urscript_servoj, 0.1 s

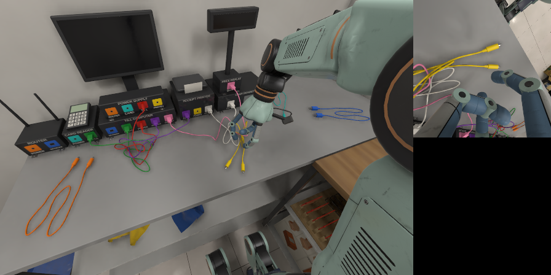R joints 20 -2 103 18 76 -133, 383 -59 96, -8 27 -96, -28 92 28, 36, tips 0 28 102, 21 12 147, -22 12 146. Torso joints 48. Base. Head -21 47. Camera 90 182 490, 64 -24 -73, -35 -94 0
servoj([0.3487, -0.0281, 1.8012, 0.3215, 1.3306, -2.3180])
rq_move(191)
set_thumb([0.000, 0.028, 0.102])
set_index([0.021, 0.012, 0.147])
set_middle([-0.022, 0.012, 0.146])
set_torso([0.048])
set_base([0.000, 0.000, 0.0000])
set_head([-0.3603, 0.8200])

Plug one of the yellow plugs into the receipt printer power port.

servoj([0.2915, -0.0724, 1.9095, 0.2476, 1.2724, -2.4840])
